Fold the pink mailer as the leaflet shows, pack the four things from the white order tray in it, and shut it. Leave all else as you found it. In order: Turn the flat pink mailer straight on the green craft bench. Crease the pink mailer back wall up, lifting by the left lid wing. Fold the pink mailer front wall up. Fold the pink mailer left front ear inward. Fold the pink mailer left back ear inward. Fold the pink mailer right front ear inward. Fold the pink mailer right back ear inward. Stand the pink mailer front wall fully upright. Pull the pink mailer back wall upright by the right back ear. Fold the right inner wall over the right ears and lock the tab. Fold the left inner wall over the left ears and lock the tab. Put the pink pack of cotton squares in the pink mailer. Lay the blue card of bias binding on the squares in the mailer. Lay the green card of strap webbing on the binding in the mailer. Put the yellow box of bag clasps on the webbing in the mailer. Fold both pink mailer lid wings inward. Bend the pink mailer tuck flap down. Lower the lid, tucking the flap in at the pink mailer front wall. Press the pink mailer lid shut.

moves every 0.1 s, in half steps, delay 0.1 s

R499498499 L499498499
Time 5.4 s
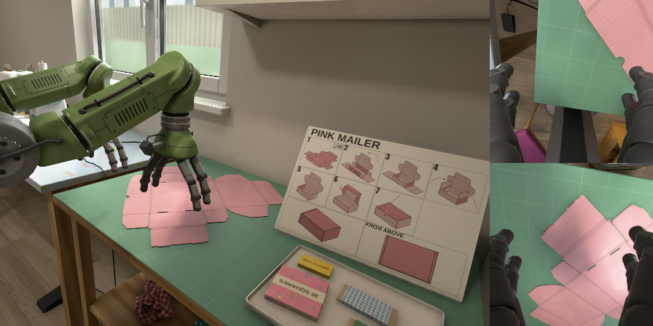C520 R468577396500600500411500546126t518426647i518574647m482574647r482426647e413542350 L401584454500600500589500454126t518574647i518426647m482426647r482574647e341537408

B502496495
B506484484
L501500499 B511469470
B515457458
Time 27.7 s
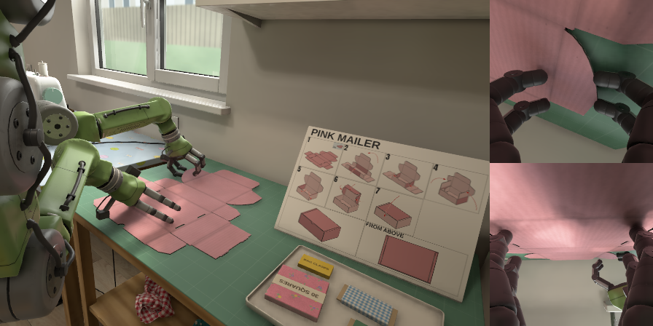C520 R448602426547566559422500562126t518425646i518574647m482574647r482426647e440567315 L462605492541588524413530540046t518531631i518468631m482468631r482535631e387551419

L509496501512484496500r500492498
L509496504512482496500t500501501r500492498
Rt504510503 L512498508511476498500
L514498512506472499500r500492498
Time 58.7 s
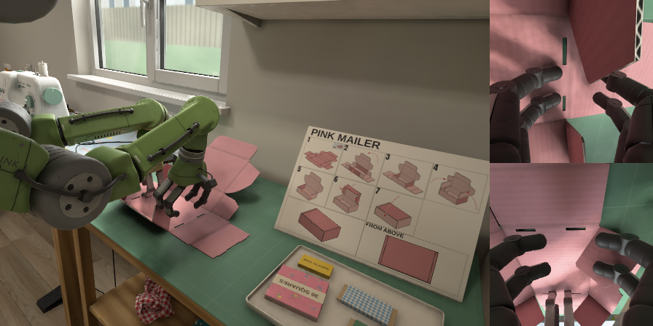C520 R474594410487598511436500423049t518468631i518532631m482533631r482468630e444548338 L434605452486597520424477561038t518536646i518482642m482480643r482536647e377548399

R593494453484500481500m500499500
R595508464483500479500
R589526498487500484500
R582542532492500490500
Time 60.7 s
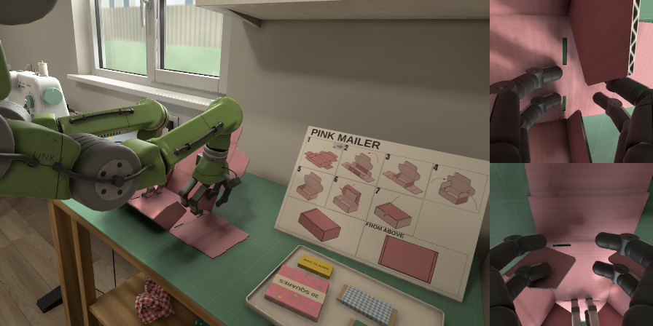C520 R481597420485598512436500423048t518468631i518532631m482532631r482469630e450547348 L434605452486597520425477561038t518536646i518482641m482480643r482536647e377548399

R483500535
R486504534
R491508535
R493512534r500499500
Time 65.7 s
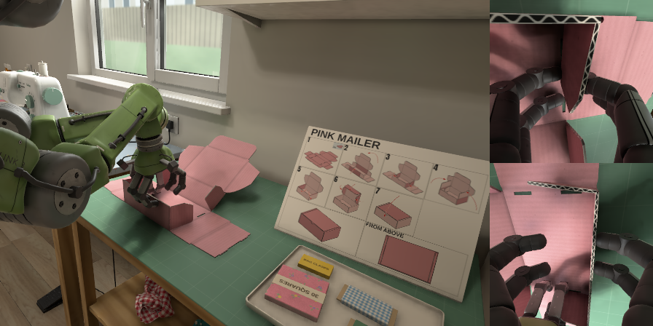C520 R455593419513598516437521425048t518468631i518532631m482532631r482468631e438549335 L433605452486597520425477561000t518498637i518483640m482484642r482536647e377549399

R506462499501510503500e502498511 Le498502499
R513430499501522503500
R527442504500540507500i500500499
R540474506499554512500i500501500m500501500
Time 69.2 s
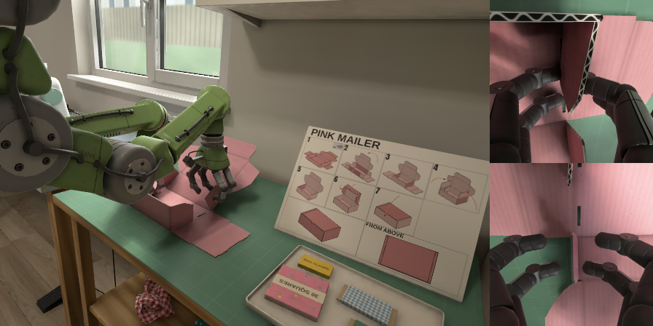C520 R486594429504600504422501563048t518468631i518532631m482518631r482481631e452551359 L434605452486597520425477562000t518498637i518483640m482484642r482536647e377549399

Rm500492498r500508498
Rm500493498r500508498
Rm500493498r500507498
Rm500493498r500507498
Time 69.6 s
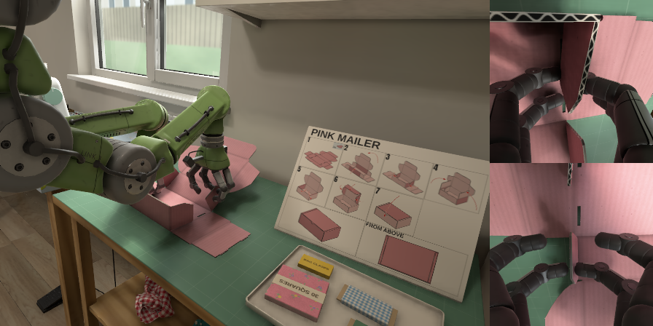C520 R486594429504600504422501563048t518468631i518532631m482509629r482491629e452551359 L434605452486597520425477562000t518498637i518483640m482484642r482536647e377549399

R498500499m500493498r500507498
R491500489m500492498r500508497 L495522494
R482502480m500492497
R478506475 L495524494
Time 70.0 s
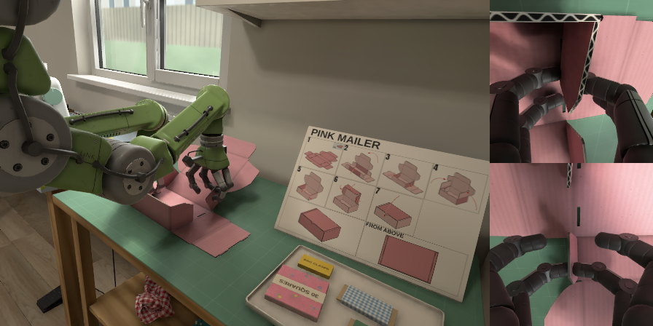C520 R484593427504600504422500563048t518468631i518532631m482508630r482492630e451552357 L434605452486597520425477562000t518498637i518483640m482484642r482536647e377549399

R478508475
R479512478
R479514478
R479518478e487504474
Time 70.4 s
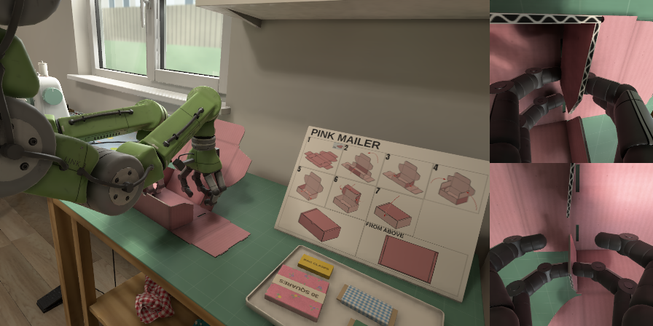C520 R480595422504600504422500563048t518468631i518532631m482507630r482492630e448554352 L434605452486597520425477562000t518498637i518483639m482484642r482536647e377549399

R480520479e491498484 Le498510499
R483522483e489510478 Le498510499
R484522484
R490516490
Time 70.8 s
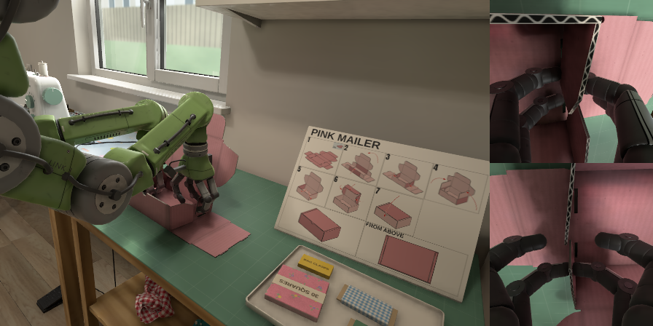C520 R476599419504600504422500563048t518468631i518532631m482507630r482492630e445556347 L434605452486597520425477562000t518498637i518483639m482484642r482536647e377549399

hold
hold
hold
Li500504502m500495503r500492501
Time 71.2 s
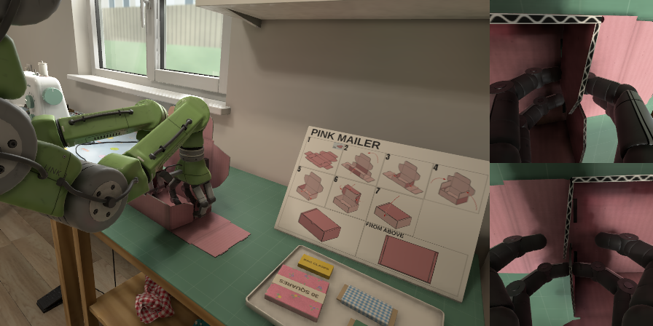C520 R475600418504600504422501563048t518468631i518532631m482507630r482492630e445556346 L434605452486597520425477562000t518498637i518483639m482484642r482536647e377549399

Li500506502r500487498
L493522495m500494503r500487497
Li500506501m500492503r500487497
Lm500489503r500487496
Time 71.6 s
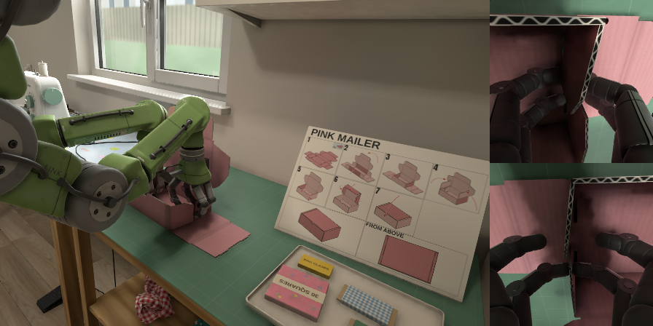C520 R476600418504600504422500563048t518468631i518532631m482507630r482492630e445556346 L434606452486597519425477562000t518499638i518485639m482486641r482522644e377549399

Lm500488504r500488496
Lm500487504r500488495
Lr500488494
Lr500489494
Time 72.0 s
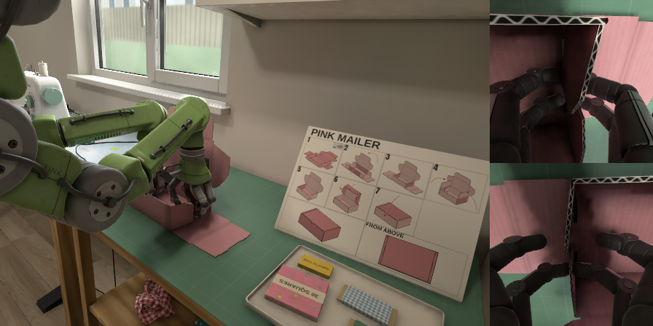C520 R476600418504600504422500563048t518468631i518532631m482507630r482492630e445556346 L434606452486597519424477561000t518499637i518484639m482485641r482507639e377549399

hold
hold
Li500500503m500496503r500490493
Li500502502
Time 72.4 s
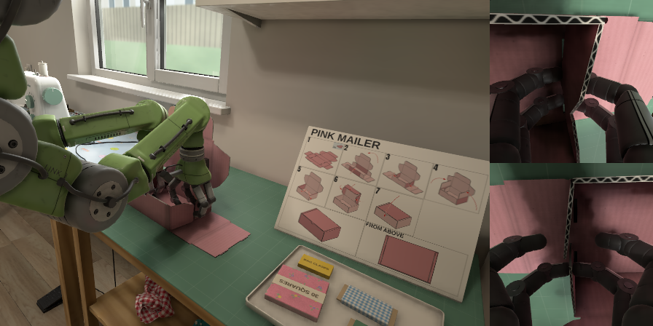C520 R476600418504600504422500563048t518468631i518532631m482507630r482492630e445556346 L434606452486597519424477561000t518498637i518484639m482485641r482502636e377549399

Li500505502
Li500506501m500495503r500491494
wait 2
Rm500496498r500504498
Rm500499500r500501500
Rt500499501i500501501m500501500r500499500
R500500500t500498503i500502503m500502500r500498500
Ri500503504m500502500r500498500
R500492500t500498504i500503504m500503500r500497500
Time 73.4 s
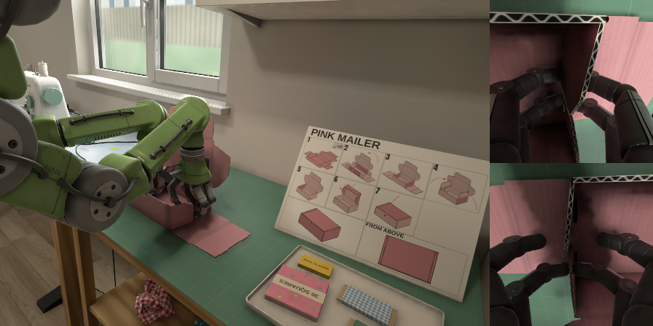C520 R476600418504600504422500563052t518466633i518534633m482509630r482490630e445556347 L434606452486597519424477561000t518499638i518484639m482485641r482501636e377549399

R504458498t500495507i500504505m500509500r500491500
R513424492501500503500t500498504i500502502m500514500r500486500
R536426472503500509500t500501500i500499499m500518501r500483501
R561454450504500515500t500502497i500496496m500515501r500486500
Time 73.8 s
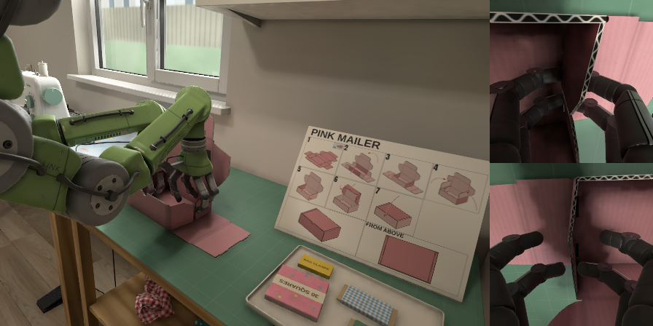C520 R477589416502600505422499563059t518463638i518537637m482519630r482480630e447551347 L434606452486597519424477561000t518499638i518484639m482485641r482501636e377549399

R577490441506506516500t500502496i500496495r500491500e523482477
R582518445510514514500t500503496i500497496e518496474
R578542450513524509500t500503495i500498497m500502500e514522473 Le497502498
R569558456515530506500
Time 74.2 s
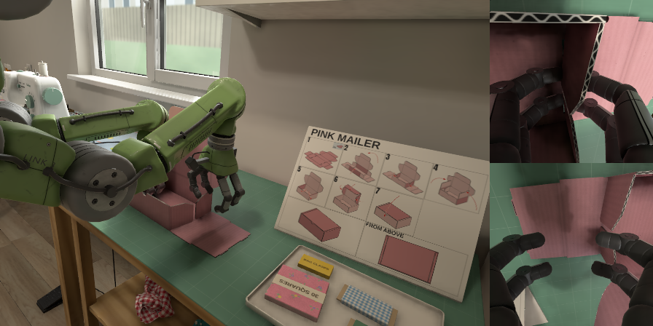C520 R495591403491599513430484569049t518467632i518532631m482531631r482468631e451551341 L434606452486597519424477561000t518499638i518484639m482485641r482501636e377548399

R546568471512524504500
R525568485507514500500
R509546494
hold
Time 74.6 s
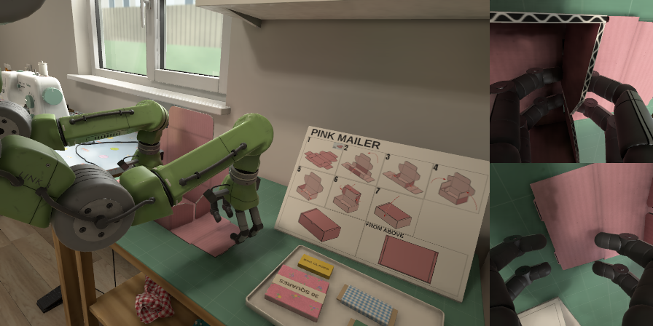C520 R502603399491598520439478576048t518468631i518532631m482532631r482468631e451558338 L434606452486597519424477561000t518499638i518484639m482485641r482501636e377548399

hold
hold
R499500502
hold
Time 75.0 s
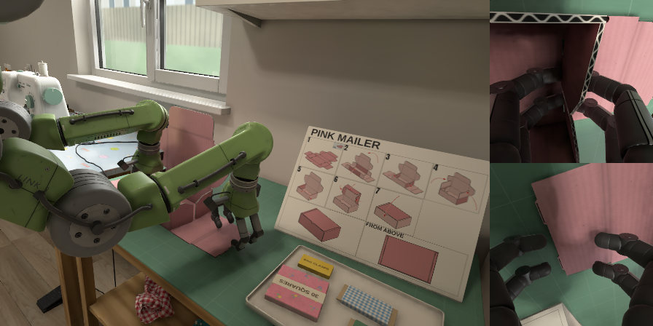C520 R502603399492598520439479576048t518468631i518532631m482532631r482468631e450558338 L434606452486597519424477561000t518499638i518484639m482485641r482501636e377548399

R498508503503500499500 L492522497
R498522503508500498500 L493524495
R497524505508508498500 L492526494
R495514511504524498500
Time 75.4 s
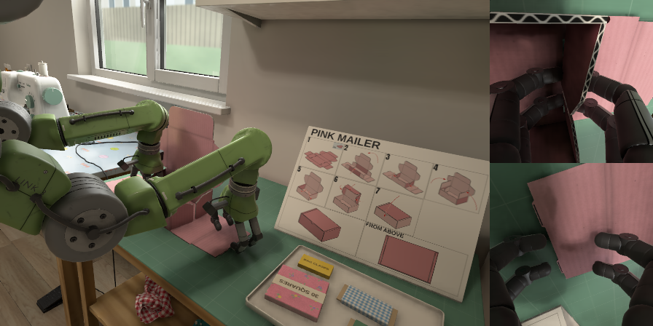C520 R502607400493597525442476578048t518468630i518532631m482532631r482468631e449560336 L434606452486597520424477561000t518499638i518485638m482485640r482501636e377548399

R496502512498526503500
R497500508494516513500t500502501
R498498506491508520500
R497496505489504524500t500505500
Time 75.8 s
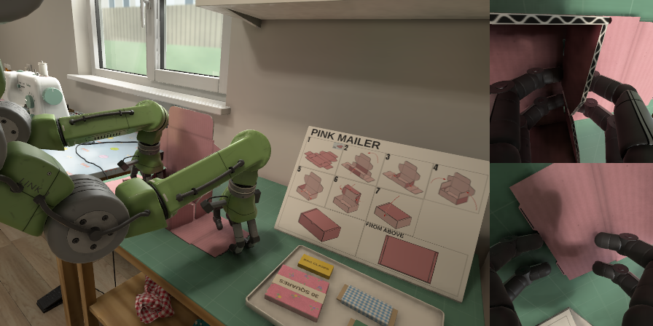C520 R502607401489597521452476584052t518463632i518532631m482532631r482468631e452559339 L434606452486597520424477561000t518499638i518485638m482485640r482501636e377548399

R497494505487502525500t500507499
R497492505487504530500
R498492506485504533500t501509498
R497492505483504535500
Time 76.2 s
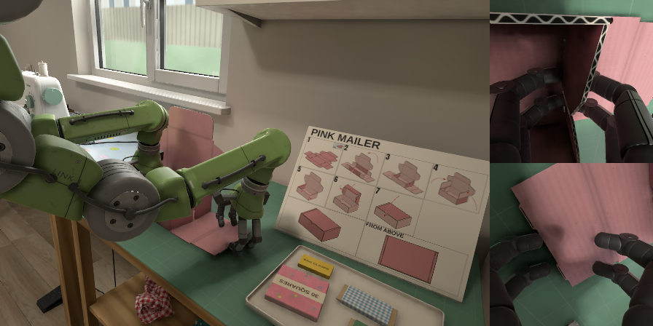C520 R502605401467594511459476588052t519464632i518532631m482532631r482468631e462553346 L434606452486597520424477561000t518499638i518485638m482485640r482501636e377548399

R494492505486496527500t501510497
R487494505493482514500t500510497
R482498505497468505500t500510497
R481498504499464502500t500510497
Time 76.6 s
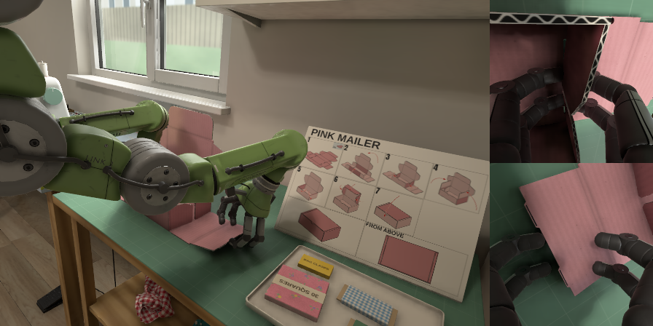C520 R501605400458591499447476581049t519467631i518532631m482532631r482468631e468547352 L434606452486597520424477561000t518499638i518485638m482485640r482501636e377548399

R482498502499464502500
R482500502499464502500e499470516 Le498514499
R480500501499462502500t500507499
R479498502499462502500
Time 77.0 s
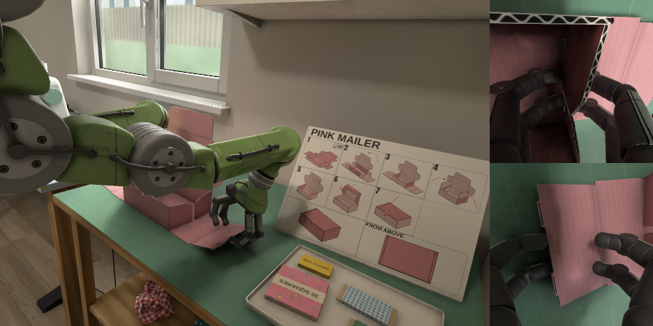C520 R498604400459590487427476564046t519469630i518532631m482532631r482468631e468541355 L434606452486597519424477561000t518499638i518486638m482485640r482501636e377549399

R481500499504464501500t499506500
R485498497514466500500t499506500
R490498493519468501500t499505500
R491498492522468500500
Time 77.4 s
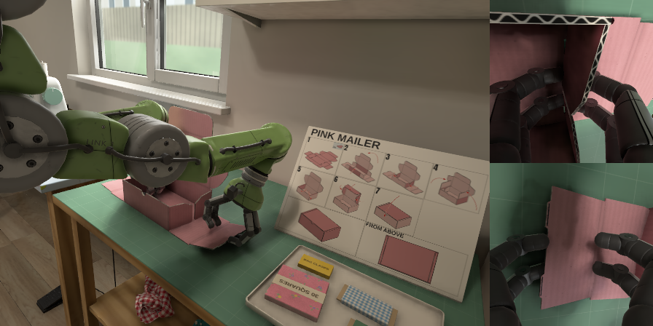C520 R497604398462591485415472544044t518471631i518532631m482532631r482468631e466540354 L434606452486597519424477561000t518499638i518486638m482485640r482501635e377549399

R493498493524474500500t500502500
R492500494529484500500t500501501
R493500495533492501500t500500501
R494500498536494501500t500499501r500503499
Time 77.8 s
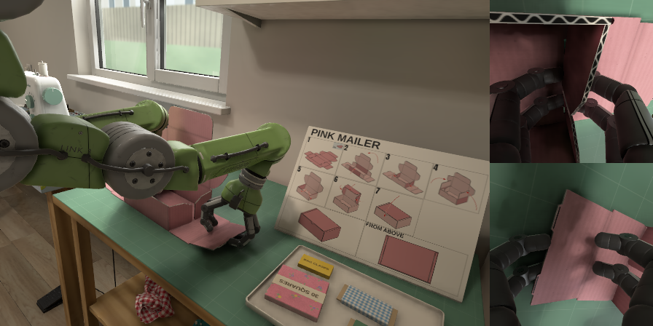C520 R496604397464593499410465526044t518472631i518532631m482532631r482466631e461543347 L434606452486597519424477561000t518499638i518485638m482485640r482501635e377549399

R496500499527494499500t500498501
R498500499513498499500t500497500
Rt500497499
hold
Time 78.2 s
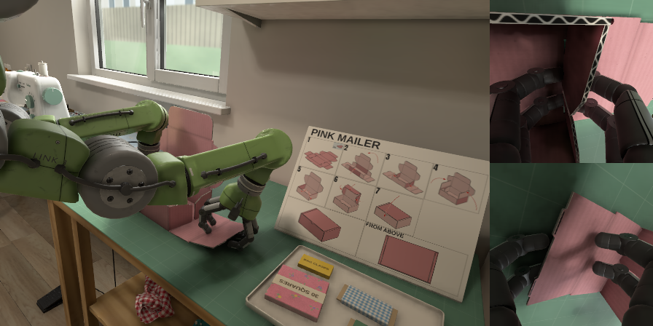C520 R496604397464593510409463519047t518469631i518532631m482532631r482468631e458546343 L434606452486597519424477561000t518499638i518485638m482485640r482501635e377549399

R499500502500500500500
R499498504501508503500t500504500i500495500m500495500
R498496511501522506500
R497496515504532508500t500504500i500495500m500495500
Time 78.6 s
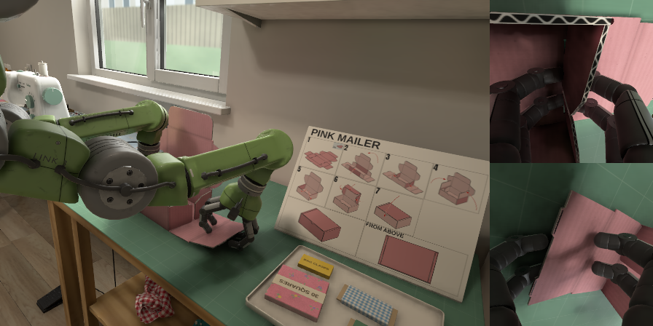C520 R495604399463592515413460528040t518472631i518528631m482528631r482468631e458547343 L434606452486597519424477561000t518499638i518485638m482485640r482501635e377549399

R499496516506536509500t500505500i500495500m500495500
R499496516508536510500i500495500m500495500
R498494513506536512500i500495500m500495500
R499490509505532513500t500497500i500495500m500495500
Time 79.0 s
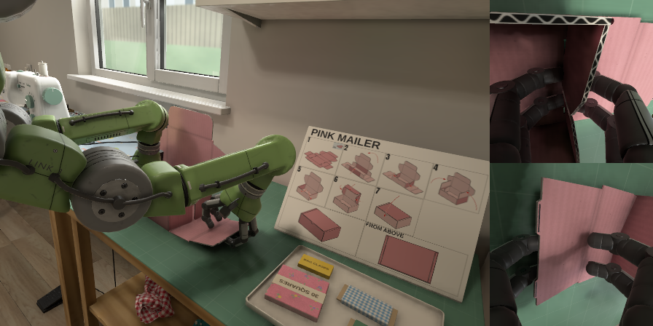C520 R495603402462588528425453546031t518475631i518523631m482523631r482468630e457551340 L434606452486597519424477561000t518499638i518485638m482485640r482501635e377549399

R497486505504522515500i500495500m500495500
R496484502504512515500i500495500m500495500
R496484502505506511500i500495500m500495500
R498482503504502505500i500495500m500495500
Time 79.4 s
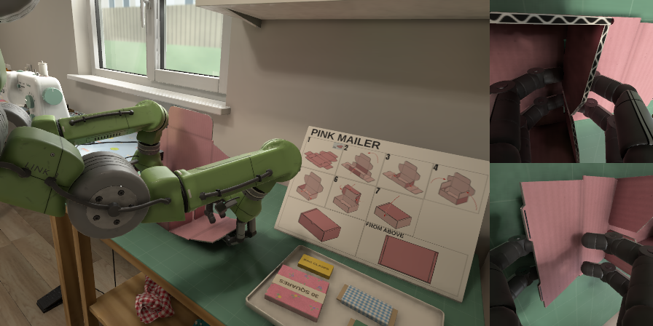C520 R495599403457583536436444552029t518471631i518516631m482516631r482468630e457551339 L434606452486597519424477561000t518499638i518485638m482485640r482501635e377549399

R496482502502500504500i500495500m500495500
R496484502i500495500m500495500
R496486502i500495500m500495500
R495484504t500496501i500495500m500495500
